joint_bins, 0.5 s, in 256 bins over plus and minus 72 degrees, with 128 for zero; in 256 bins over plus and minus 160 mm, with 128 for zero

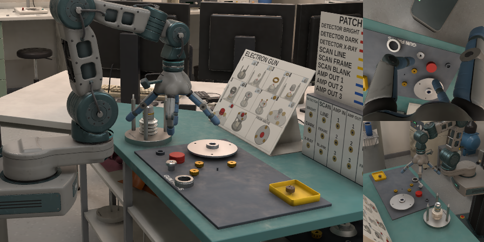R joints -9 -8 -17 130 -1 67 -57, 449 98 141, 0 1 -100, 26 97 1, 68, tips 0 -41 158, 124 0 138, 0 46 158, -124 0 138. Torso joints 586. Base. Camera 217 -1446 625, 16 94 -29, 99 -16 2

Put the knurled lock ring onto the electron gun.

154 128 138 139 128 108 93 92 128 129 128 128 128 127 128 127 128 128 128 128 128 128 128 128
